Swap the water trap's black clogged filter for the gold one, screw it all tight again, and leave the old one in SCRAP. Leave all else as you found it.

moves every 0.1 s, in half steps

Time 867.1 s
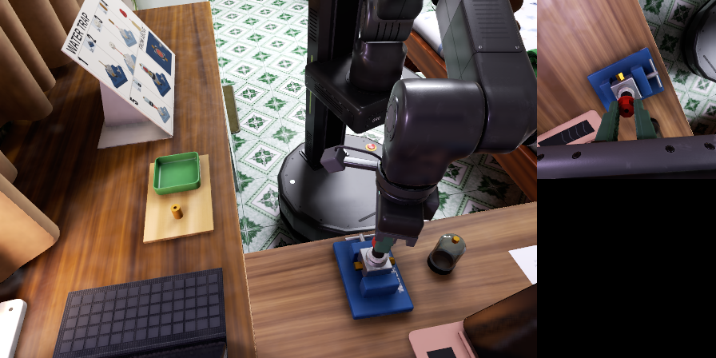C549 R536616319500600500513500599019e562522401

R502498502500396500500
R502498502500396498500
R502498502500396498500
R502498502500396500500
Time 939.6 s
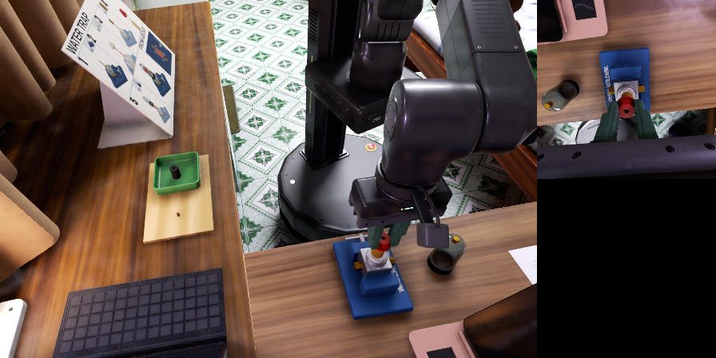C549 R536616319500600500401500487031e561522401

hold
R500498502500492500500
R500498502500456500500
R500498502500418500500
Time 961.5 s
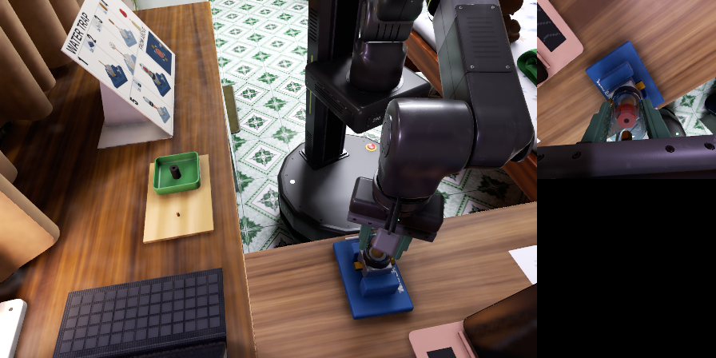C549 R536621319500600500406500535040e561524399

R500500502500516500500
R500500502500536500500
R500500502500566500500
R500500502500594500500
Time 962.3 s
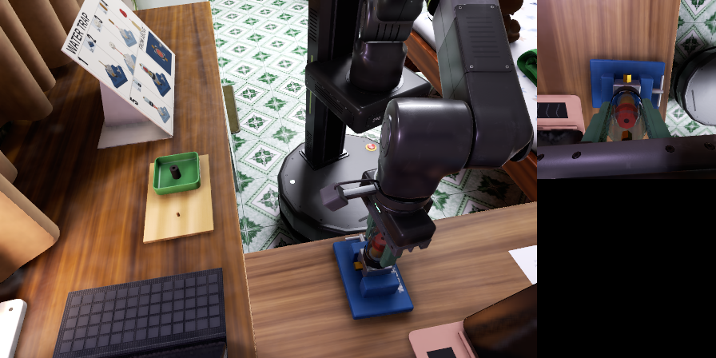C549 R536622319500600500485500599040e561524399

R500500502500608500500
R500500502500608500500
R500500502500608500500
R500500502500610500500
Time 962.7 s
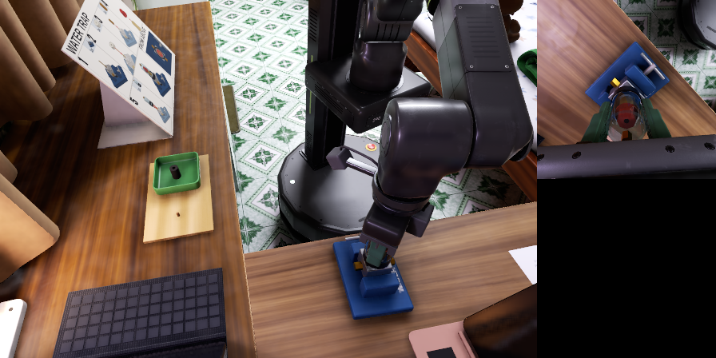C549 R536622319500600500561500579040e561524400

R500500502500610500500
R500500502500608500500
R500500502500608500500
R500500502500608500500
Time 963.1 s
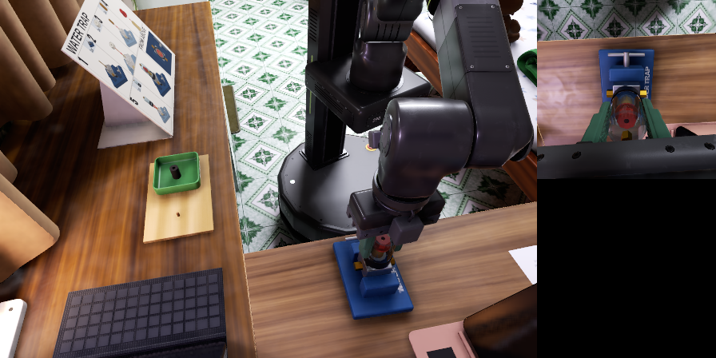C549 R536622319500600500599500510040e561524400

R500500502500608500500
R500500502500608500500
R500500502500610500500
R500500502500610500500
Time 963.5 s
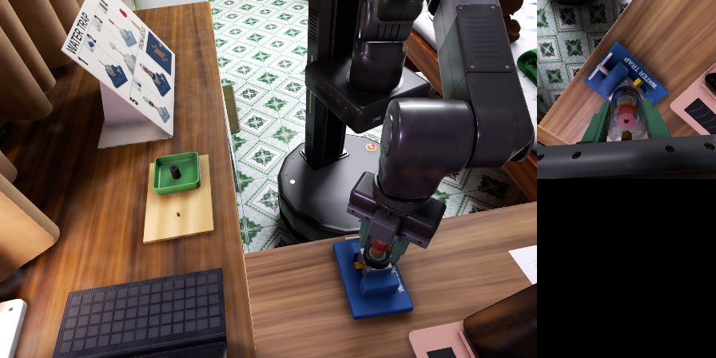C549 R536622319500600500576500435040e561524399

R500500502500608500500
R500500502500608500500
R500500502500608500500
R500500502500608500500
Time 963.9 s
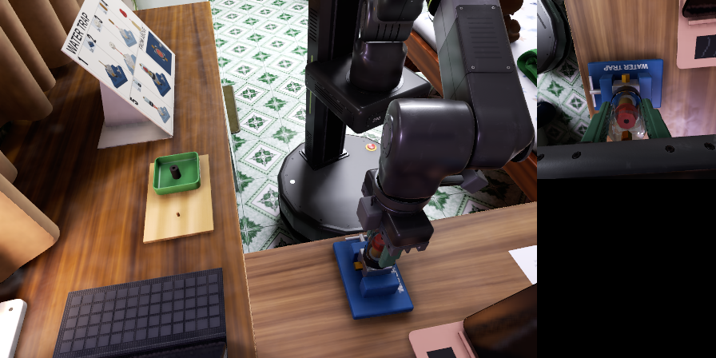C549 R536622319500600500516500401040e561524399

R500500502500608500500
R500500502500608500500
R500500502500610500500
R500498502500610500500
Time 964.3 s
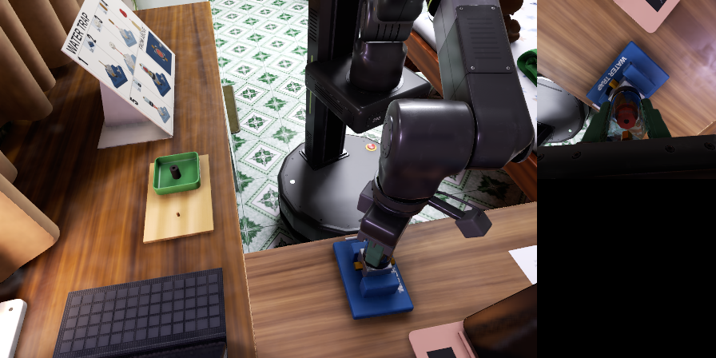C549 R536622319500600500432500427040e561524399

R500498502500608500500
R500498502500600500500
R500498502500562500500
R500498502500522500500
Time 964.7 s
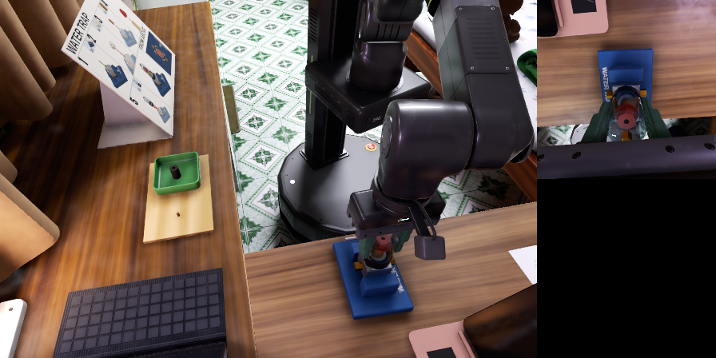C549 R536622319500600500401500485040e561524399

hold
hold
R500498502500500500512
hold
hold
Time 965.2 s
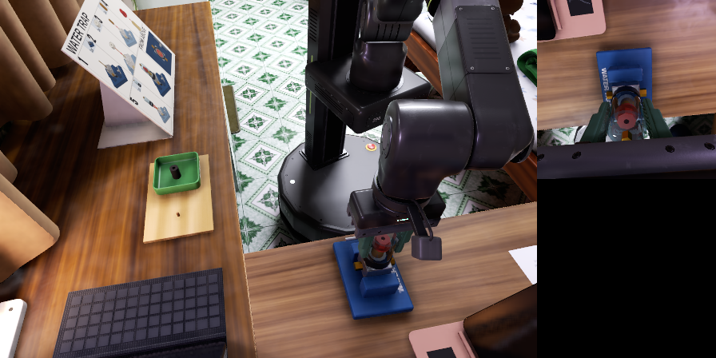C549 R536622319500600500401500487052e561524399

hold
R501498504500492500500
R501498504500454500500
R500498502498412500500
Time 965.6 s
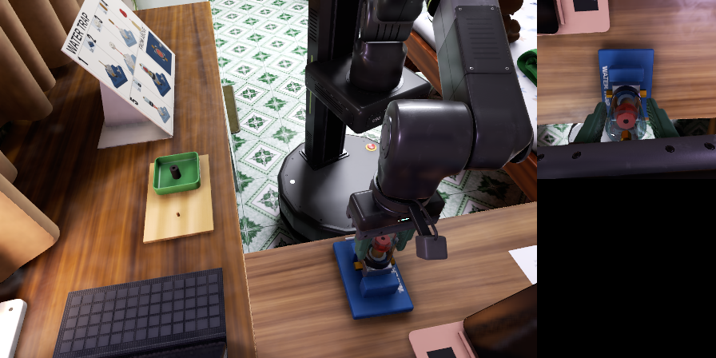C549 R536622319500600500404500473052e561524399

R502498502498394500500
R502498502500390500500
R500498502500388500500
R500498502500390500500
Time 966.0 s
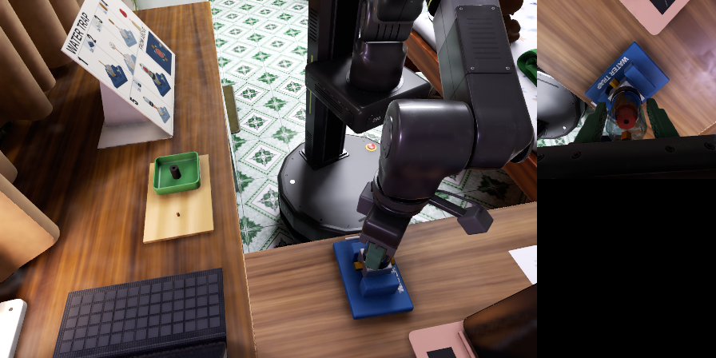C549 R536622319500600500454500411052e561524399

R501498504500390500500
R500498502500390500500
R500498502500390500500
R500498502500390500500
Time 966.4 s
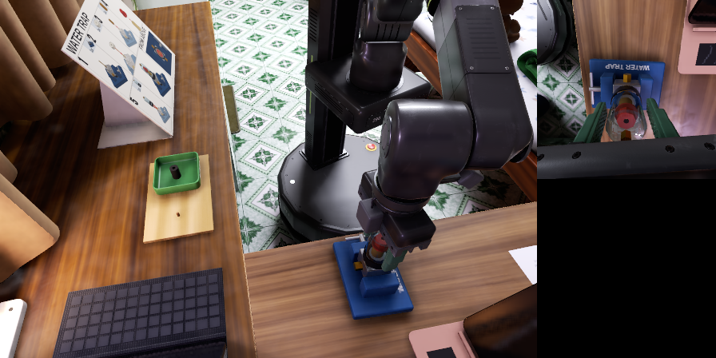C549 R536622319500600500535500406052e561524399

R500498502500388500500
R500498502500388500500
R503498504500390500500
R503498504500390500500
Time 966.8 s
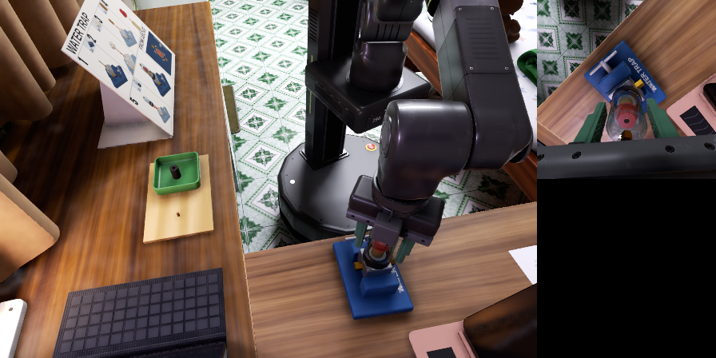C549 R536622319500600500593500463052e561524399

R500496502500390500500
R500498502500390500500
R500498502500390500500
R500498502500388500500
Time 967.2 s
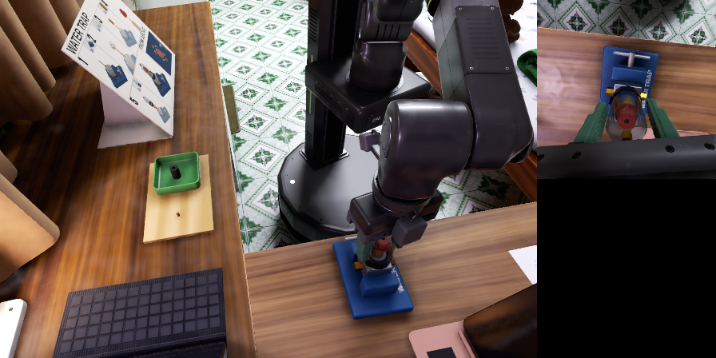C549 R536622319500600500590500544052e561524399

R500498502498388500500
R501498504498390500500
R501498504500390500500
R500498502500398500500
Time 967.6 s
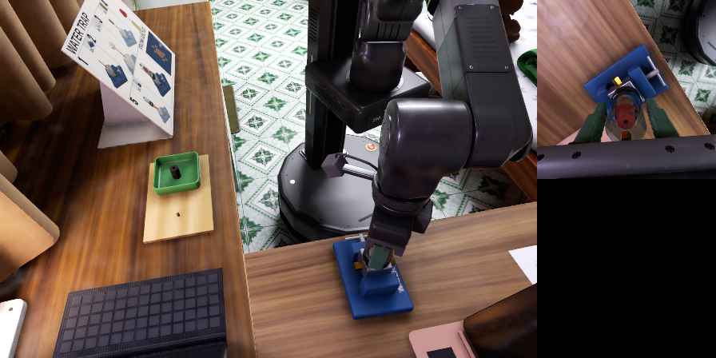C549 R536622319500600500528500596052e561524399

R500498500500436500500
hold
R502498502500496500500
R503498504500500500460
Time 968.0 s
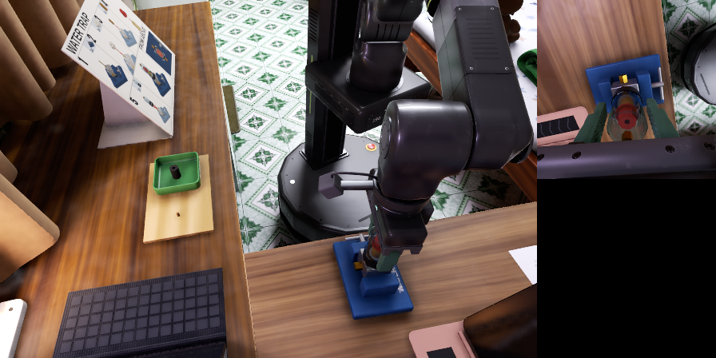C549 R536622319500600500499500600052e561524399

R501498504498500500460
R500498502498500500460
R500498502
R500498502500500500460
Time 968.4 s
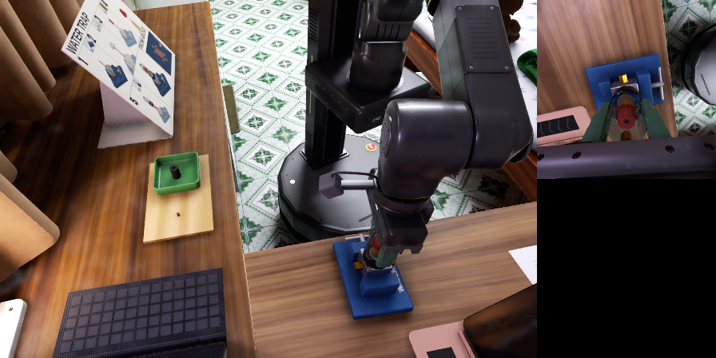C549 R536622319500600500499500600040e561524400

hold
R500498502500508500500
R500498502500546500500
R500498502500588500500
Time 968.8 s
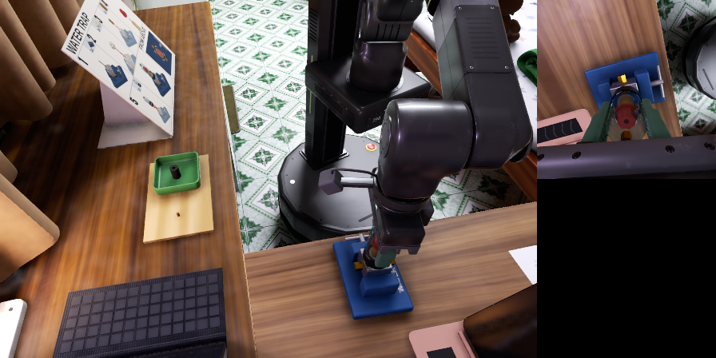C549 R536622319500600500513500599040e561524399

R500498502500608500500
R500498502500610500500
R500498502500610500500
R500498502500612500500
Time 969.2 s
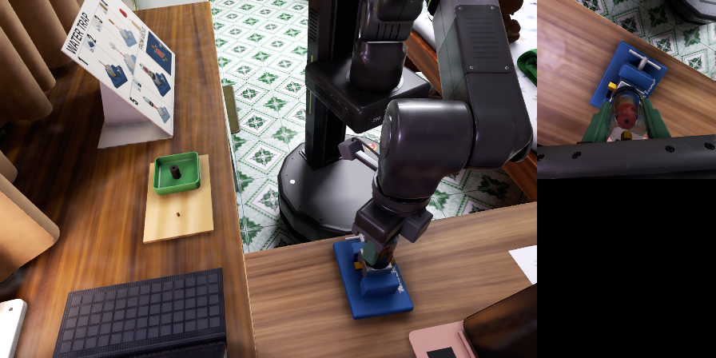C549 R536622319500600500581500558040e561524399

R500498502500612500500
R500498502500610500500
R500498502500610500500
R500498502500610500500
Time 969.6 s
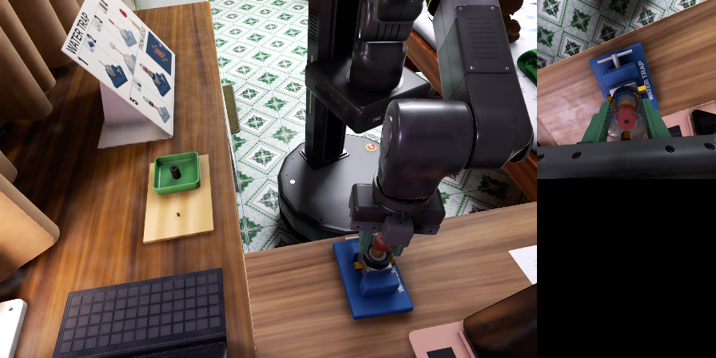C549 R536622319500600500599500489040e561524399

R500498502500610500500
R500498502500612500500
R500498502500612500500
R500498502500610500500
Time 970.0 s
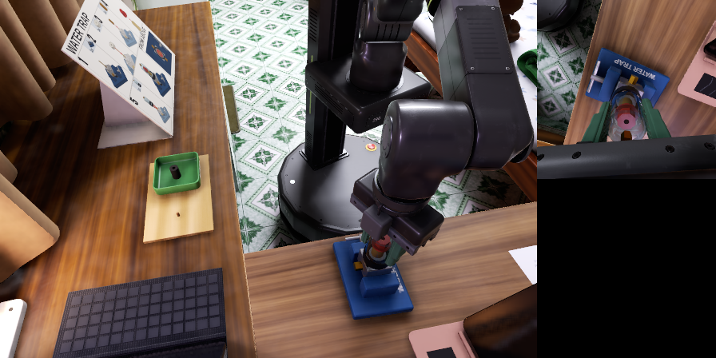C549 R536622319500600500558500419040e561524399

R500498502500610500500
R500498502500612500500
R500498502500612500500
R500498502500610500500
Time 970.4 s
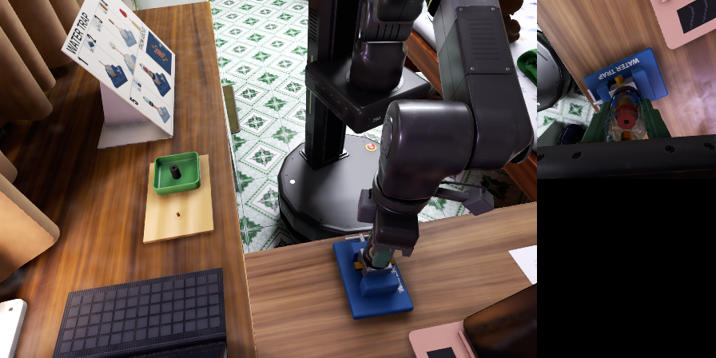C549 R536622319500600500469500405040e561524399

R500498502500610500500
R500498502500610500500
R500498502500610500500
R500498502500604500500
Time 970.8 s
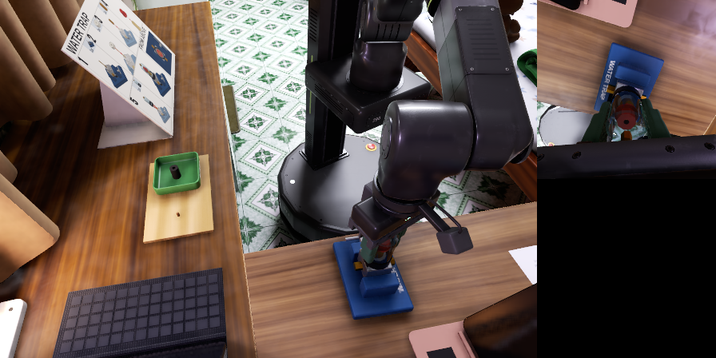C549 R536622319500600500409500459040e561524399

R500498502500566500500
hold
hold
hold
R500498502500500500512
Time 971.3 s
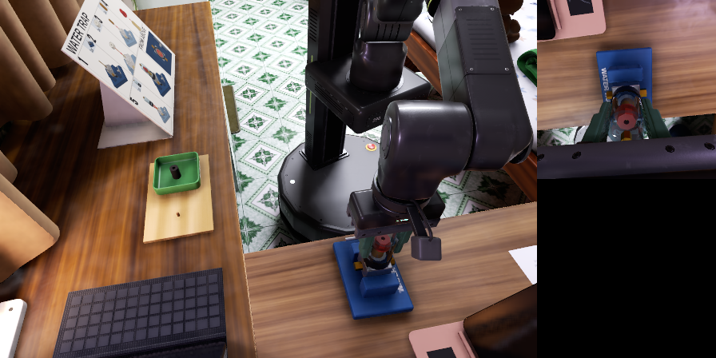C549 R536622319500600500401500487040e561524399

hold
hold
hold
R501498504500476500500
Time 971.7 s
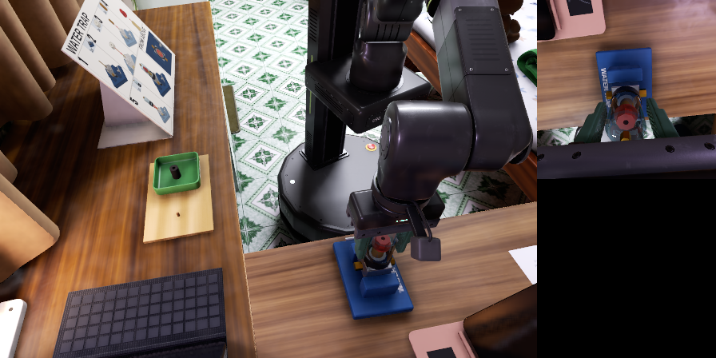C549 R536622319500600500401500485052e561524399

R503498504498432500500
R502498502498400500500
R500498502500390500500
R500498502500388500500
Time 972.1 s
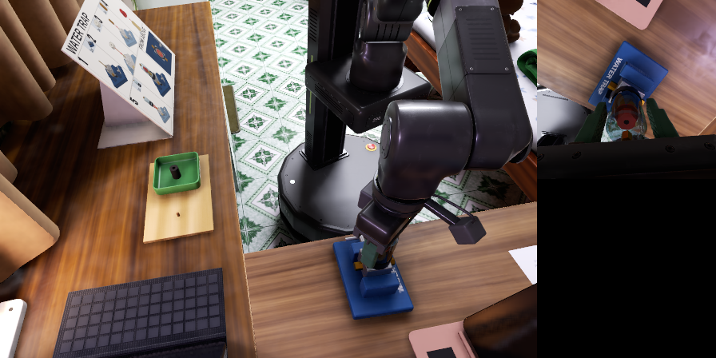C549 R536622319500600500429500430052e561524399

R500498502500390500500
R500496502500390500500
R500498502500390500500
R500498502500390500500
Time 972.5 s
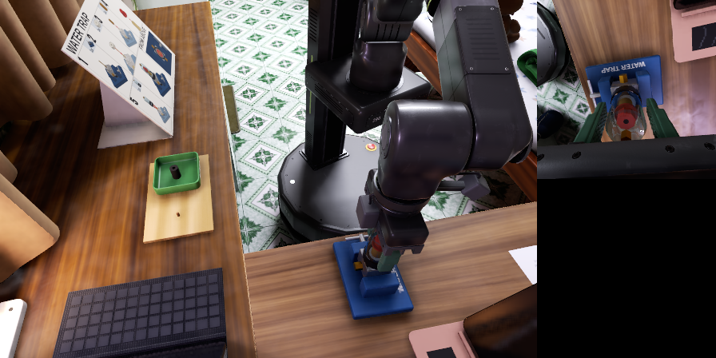C549 R536622319500600500504500400052e561524399

R501498504500388500500
R501498504500388500500
R500498502500390500500
R502498502500390500500
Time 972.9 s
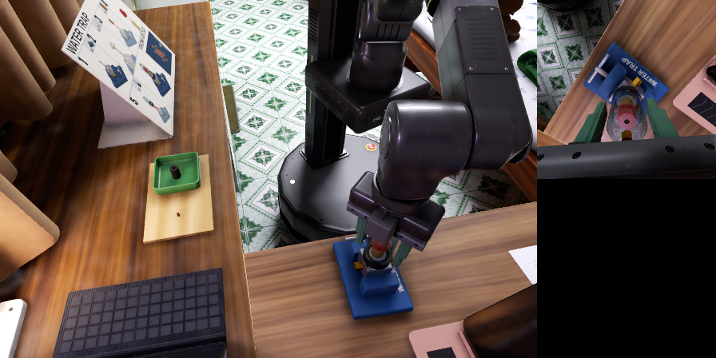C549 R536622319500600500583500445052e561524399

R502498502500390500500
R500498502500390500500
R500498502500390500500
R500498502500388500500
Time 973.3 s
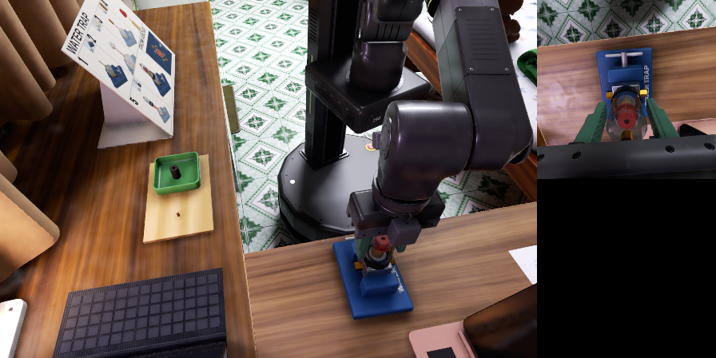C549 R536622319500600500597500524052e561524399

R500498502498388500500
R501498504498390500500
R501498504500390500500
R500498502500390500500
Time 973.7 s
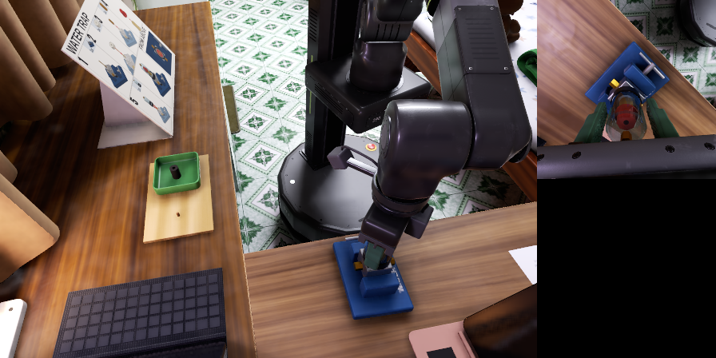C549 R536622319500600500547500588052e561524399

R500498502500390500500
R500498502500414500500
R502498502500458500500
hold
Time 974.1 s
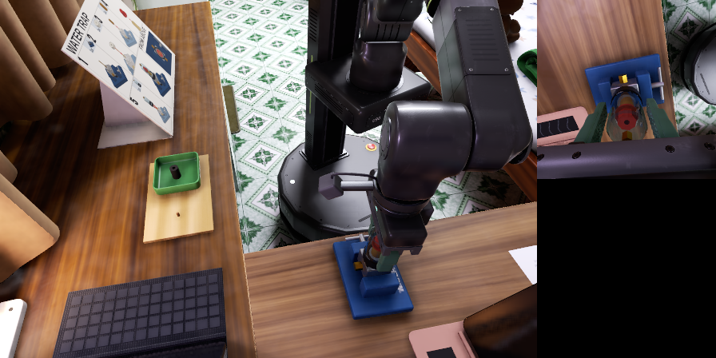C549 R536622319500600500499500600052e561524399

hold
R500498502498500500460
R500498502498500500460
R500496502500500500460
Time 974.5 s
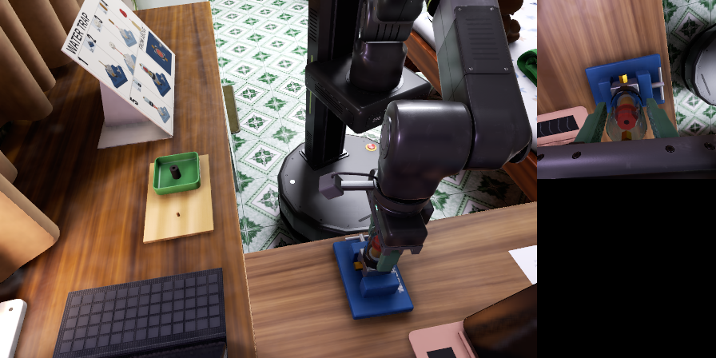C549 R536622319500600500499500600052e561524399

hold
R500498502500500500460
R500498502500500500490
R500498502500526500490
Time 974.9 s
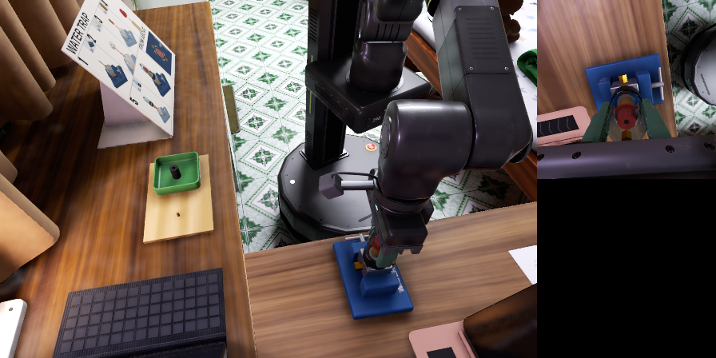C549 R536622319500600500501500600040e561524399

R500498502500570500490
R500498502500600500500
R500498502500610500500
R500498502500610500500
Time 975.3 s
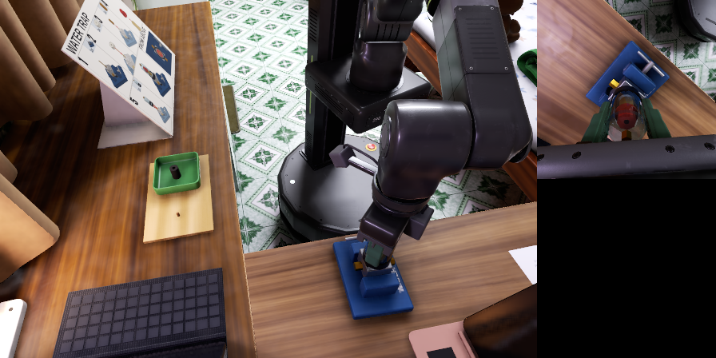C549 R536622319500600500568500573040e561524399

R500498502500610500500
R500498502500610500500
R500498502500612500500
R500498502500612500500
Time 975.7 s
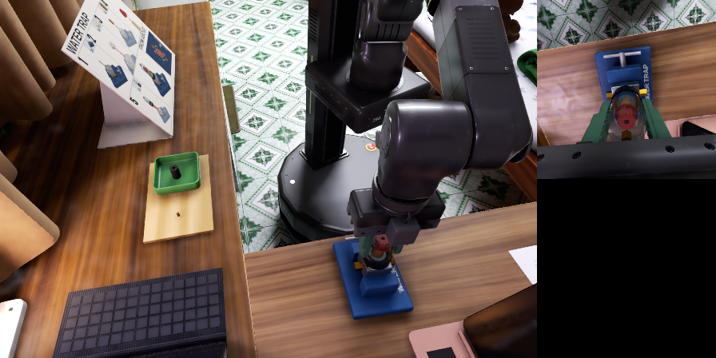C549 R536622319500600500600500499040e561524399

R500498502500610500500
R500498502500610500500
R500498502500610500500
R500498502500612500500
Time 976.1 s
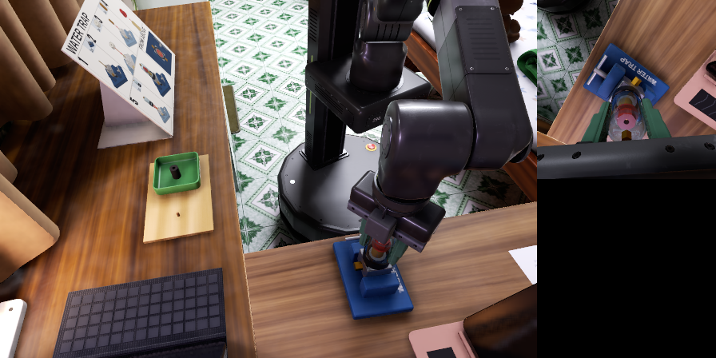C549 R536622319500600500567500425040e561524399

R500498502500612500500
R500498502500610500500
R500498502500610500500
R500498502500610500500
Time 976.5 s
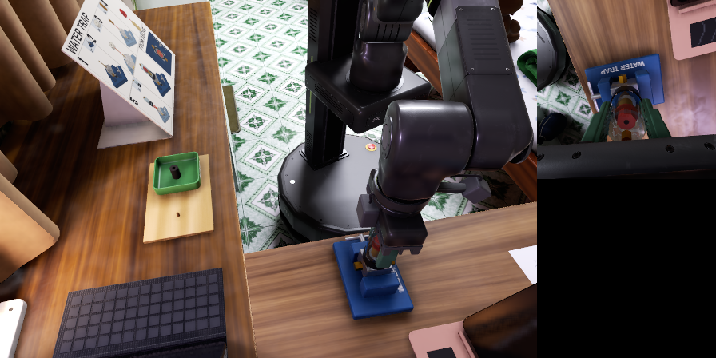C549 R536622319500600500489500401040e561524399

R500498502500612500500
R500498502500612500500
R500498502500610500500
R500498502500610500500
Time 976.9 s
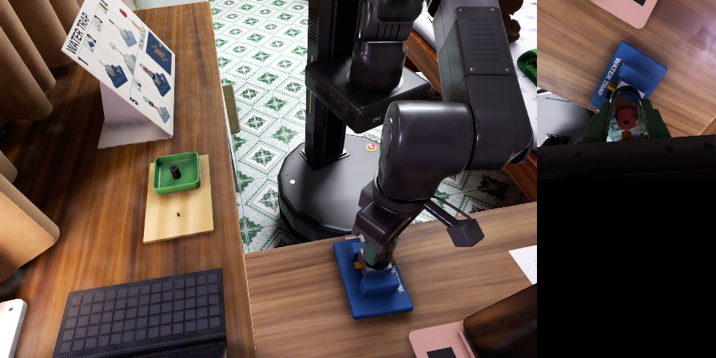C549 R536622319500600500419500441040e561524399

R500498502500612500500
R500498502500586500500
R500498502500542500500
hold
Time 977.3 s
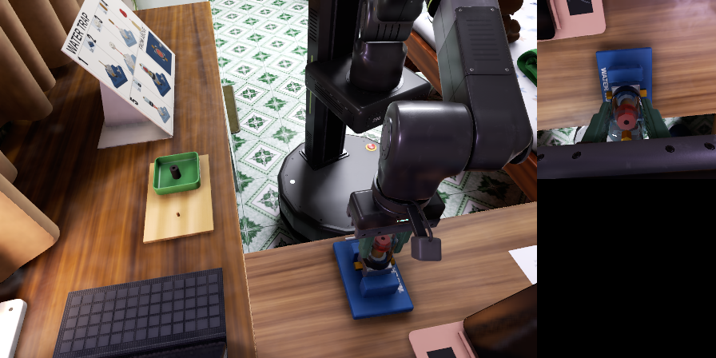C549 R536622319500600500401500487040e561524399

hold
R500498502500500500512
hold
hold
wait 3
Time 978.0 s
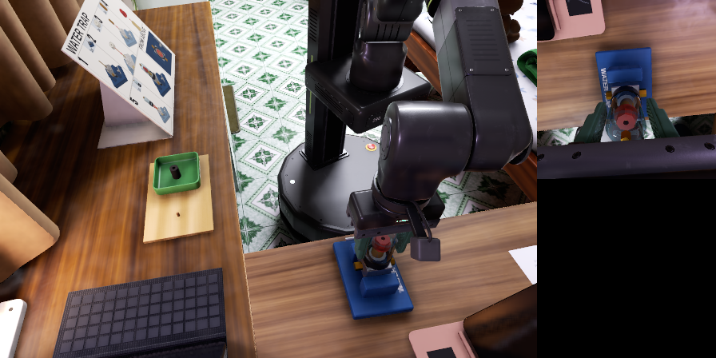C549 R536622319500600500401500487052e561524399

R503498504500492500500
R502498502498452500500
R500498502498412500500
R500498502500394500500
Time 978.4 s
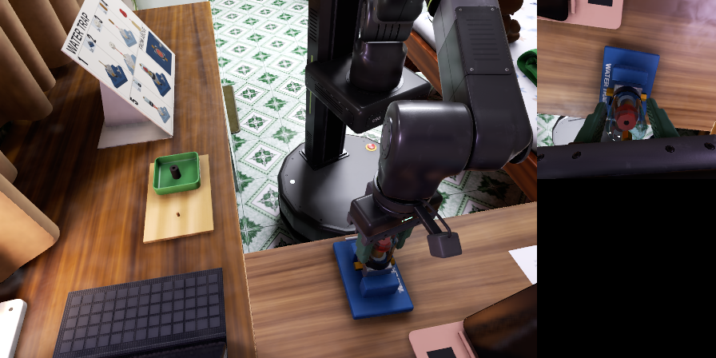C549 R536622319500600500411500455052e561524399

R500498502500390500500
R500498502500388500500
R501498504500390500500
R501498504500390500500
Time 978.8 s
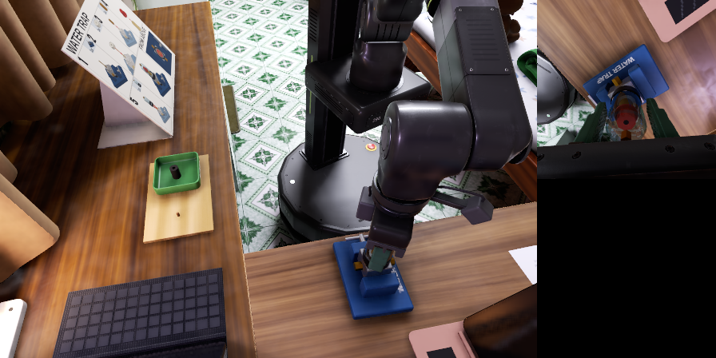C549 R536622319500600500473500404052e561524399

R500498502500390500500
R500498502500390500500
R500498502500388500500
R502498502500388500500
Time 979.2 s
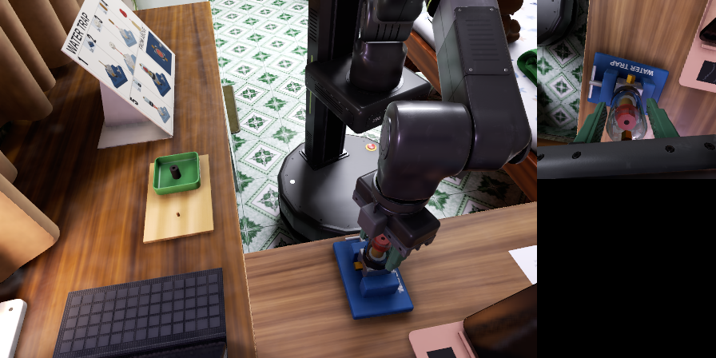C549 R536622319500600500554500416052e561524399

R502498502500390500500
R500498502500390500500
R500498502500390500500
R501498504500390500500
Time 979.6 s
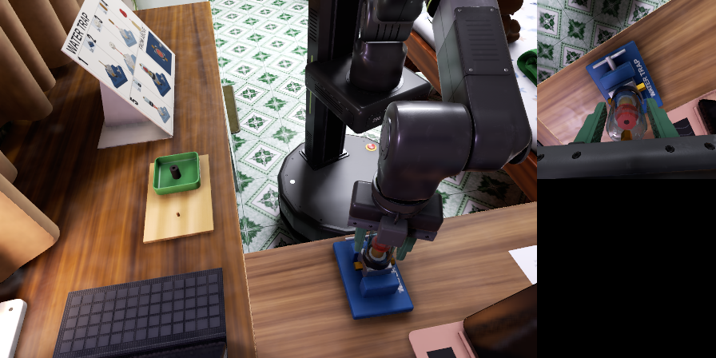C549 R536622319500600500599500483052e561524399

R501498504500390500500
R500498502500388500500
R500498502498388500500
R500498502498390500500
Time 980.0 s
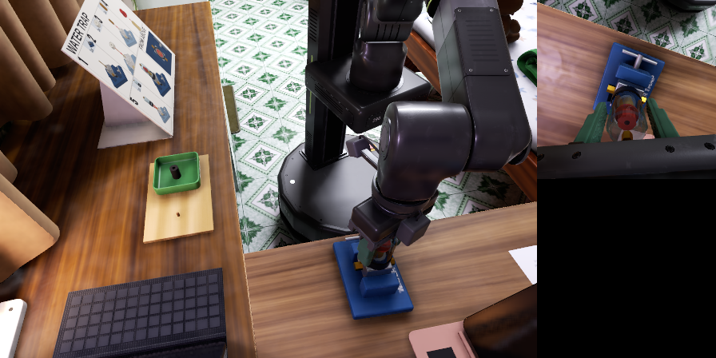C549 R536623319500600500578500562052e561524399

R500496502500390500500
R500498502500390500500
R502498502500398500500
R501498504500436500500
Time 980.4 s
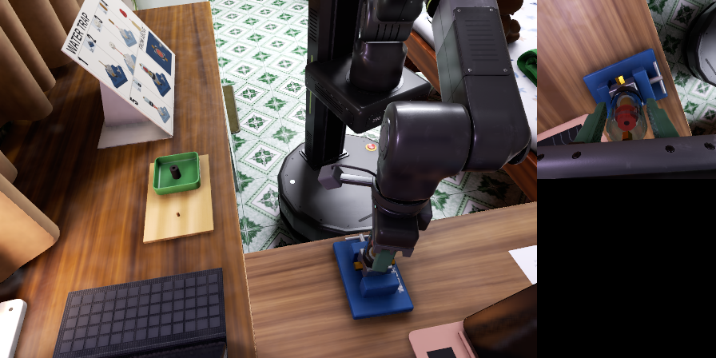C549 R536622319500600500510500600052e561524399

R500498502498476500500
R500498502
R502498502500500500481
hold
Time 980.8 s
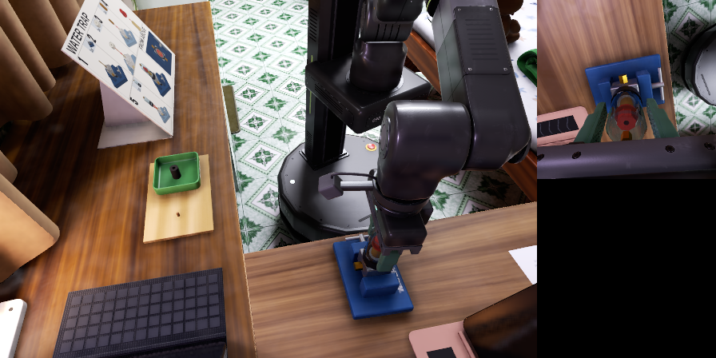C549 R536622319500600500499500600052e561524399

R500498502
hold
hold
hold
